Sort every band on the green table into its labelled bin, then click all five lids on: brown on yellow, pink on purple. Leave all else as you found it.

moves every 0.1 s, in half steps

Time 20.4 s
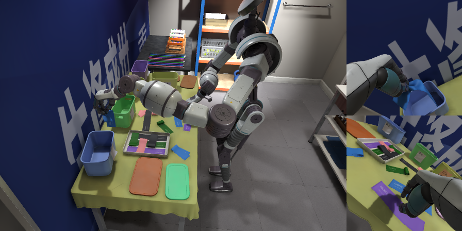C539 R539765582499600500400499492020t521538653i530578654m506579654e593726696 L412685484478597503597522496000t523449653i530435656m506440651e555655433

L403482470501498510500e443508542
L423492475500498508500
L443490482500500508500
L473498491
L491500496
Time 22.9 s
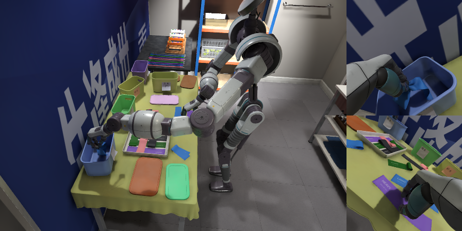C539 R539775583500600500400500492022t521536653i530579654m506579654e595726697 L398747479488599500599512497000t523449653i530435656m506440650e540676454

R500510500 L498556501499500498500t500491495i500501498m500490502
Rt501507499i500496499m500499500 L499528498499500498500t498511500i500486500m500482504
Rt501513497i500492498m500496499 L500510500t498516500i501483500m499481504
Rt502516496i500490498 Lt498519502i500487499m499486503
Ri500491498m500496499 Lt500509501i500495499m500495501
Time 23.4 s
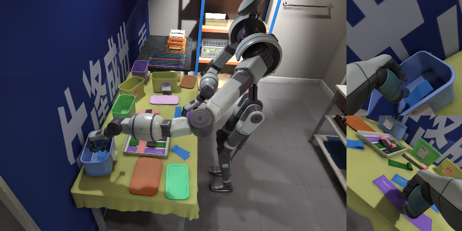C539 R539775583500600500400500492017t521538652i530576654m506576653e595726697 L398753479489599500599511497024t521464653i530419655m505419655e539679457

Rt502512497i500494498 Li500501499m501500500
Rt501504499i500496499m500499500 Lt501499500i500502500m500502500
Rt499496502i500499500m500501501
Rt499495502i500500501 Lt500499500
Rt499495502i500501501
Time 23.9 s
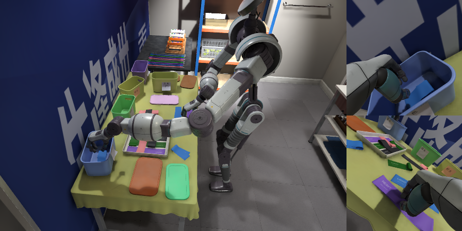C539 R538775583499600499400499492007t522547651i530574654m506574653e595726697 L398753479489599500599511497023t522464653i530421654m506421655e539679457

L498498501
L498498501
Rt500495502
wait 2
R502506501t500506498i500493498m500497499
Rt502522491i499482494m500491497
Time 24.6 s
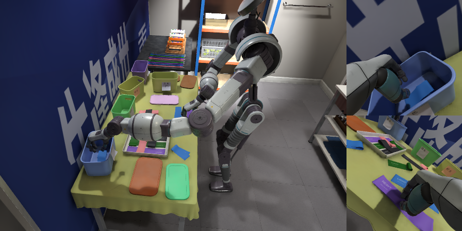C539 R538775583499600499400499492005t522548651i530574654m506574653e595726697 L398753479489599500599511497022t522463653i530421654m506421655e539679457

Rt505538480i499471487m501485494
Rt506538479i499469485m501485494
Ri499469485
Rt506536479m500487494
Ri499467484
